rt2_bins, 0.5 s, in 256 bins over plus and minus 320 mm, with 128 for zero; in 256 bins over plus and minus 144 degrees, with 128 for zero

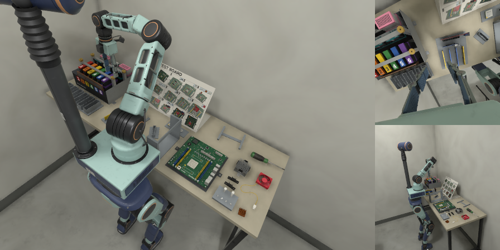R 341 440 300, 0 1 -100, -11 -99 -1, 60. Base. Camera -313 -425 1009, 61 31 -73, 56 -83 11

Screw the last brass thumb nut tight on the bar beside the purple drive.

0 124 123 128 128 128 128 143 128 128 128
